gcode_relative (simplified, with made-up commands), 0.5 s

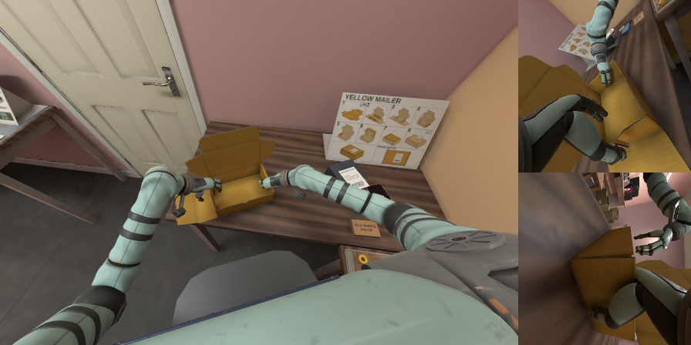R 462 -142 823, 60 12 -79, -5 99 11, 4, tips 12 24 103, 18 39 104, 3 41 105. L 416 75 897, 9 0 -100, -38 93 -3, 56, tips 12 -5 105, 18 -74 105, 3 -73 105. Base. Head -14 52. Camera 85 -17 1454, 56 -15 -81, -24 -97 1

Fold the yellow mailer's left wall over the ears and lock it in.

T1 G91 G1 X0.4 Y0.0 Z0.3 A0.0 B0.0 C0.0 S0.0
T2 G91 G1 X-0.5 Y1.8 Z3.5 A-0.4 B0.4 C0.6 S55.7
